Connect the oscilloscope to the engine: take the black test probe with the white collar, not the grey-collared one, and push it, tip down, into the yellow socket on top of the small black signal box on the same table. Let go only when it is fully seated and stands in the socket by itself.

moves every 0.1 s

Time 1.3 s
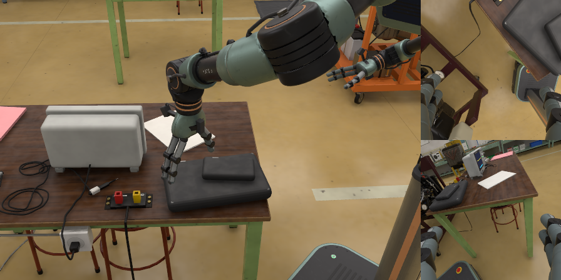C536 R622692613410536477485523596126t500425646i512574647m488574647e693614573 L486660450500600500566500575126t500575645i512426647m488426647e531562397

R501499500 L501499500t500499500i500501500m500501500
L497495502500498501500t500491500i500509500m500509500
L491488507501494502500t500488500i500512500m500512500
L483479513502489503500t500489500i500511500m500511500
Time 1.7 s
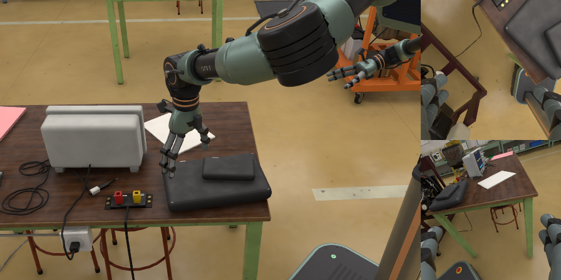C536 R622692613410536477485523596126t500425646i512574647m488574647e693614573 L483657452498600501562500579112t500565646i512436647m488436647e530563397

L475472519503485504500t500492500i500511500m500511500
L471468521504483505500t500493500i500511500m500511500
L471467521504482505500t500494500i500511500m500511500
L472468520505482505500t500494500i500511500m500511500
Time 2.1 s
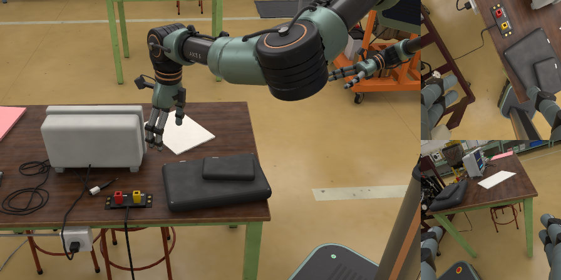C536 R622692613410536477485523596126t500425646i512574647m488574647e693614573 L471643461491600505540499592090t500556646i512449647m488449647e530570401

L473469521506483506500t500494500i500511500m500511500
L473469519506483506500t500493500i500511500m500511500
L473469520506483506500t500492500i500511500m500511500
L474470519507483505500t500491500i500512500m500512500
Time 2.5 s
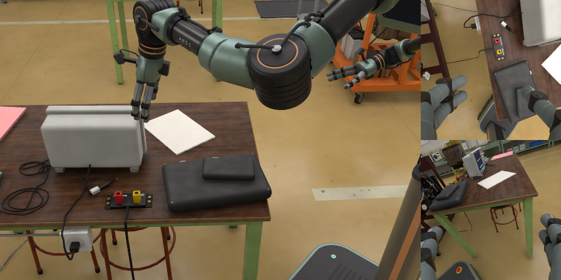C536 R622692613410536477485523596126t500425646i512574647m488574647e693614573 L459631470482598511517492598069t500548646i512462647m488462647e527579408

L474470519507484505500t500491500i500512500m500512500
L474470519507484506500t500491500i500512500m500512500
L474470519507483506500t500490500i500506500m500506500
L474471519507483505500t500489500i500505500m500505500
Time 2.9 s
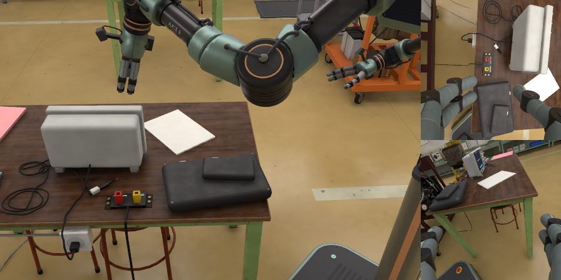C536 R622692613410536477485523596126t500425646i512574647m488574647e693614573 L447618479472595515493482598046t500537646i512474647m488474647e523585419

L475472519507483505500t500488500
L475472519508483505500t500496499i500505499m500505499
L475472518508483505500t500489496i500510497m500510497
L476473518507484504500t500495499i500503499m500503499
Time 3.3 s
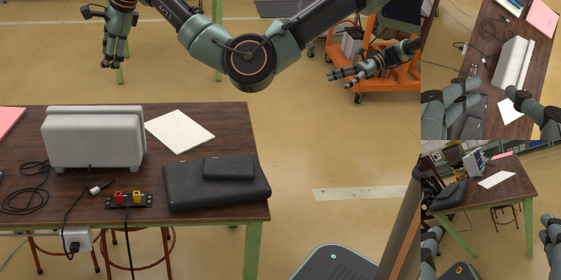C536 R622692613410536477485523596126t500425646i512574647m488574647e693614573 L435607487462591518471470591027t500525644i512481645m488481645e517588434

L475473519507483504500t500489498i500505499m500505499
L475474519507483505500t500501502i500495502m500495502
L476474519507483505500i500495501m500495501
L478476517506485504500
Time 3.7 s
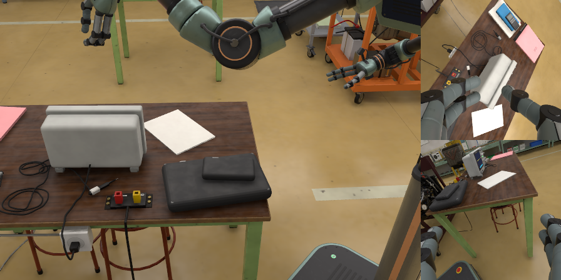C536 R622692613410536477485523596126t500425646i512574647m488574647e693614573 L424596495453587516451459577029t500524645i512478646m488478646e512585450

L481480515505487504500
L485484512504489503500t500501500
L489488508503491503500
L494492504502495502500
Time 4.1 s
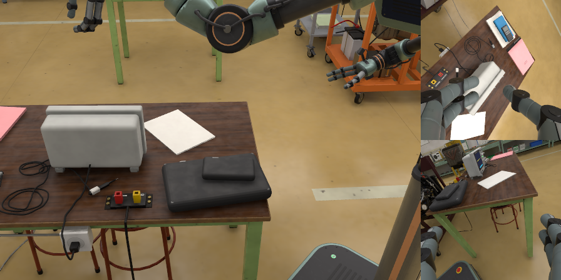C536 R622692613410536477485523596126t500425646i512574647m488574647e693614573 L417590500448584513442453567031t500525646i512476646m488476646e510581461

L498496501
hold
hold
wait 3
L502498498
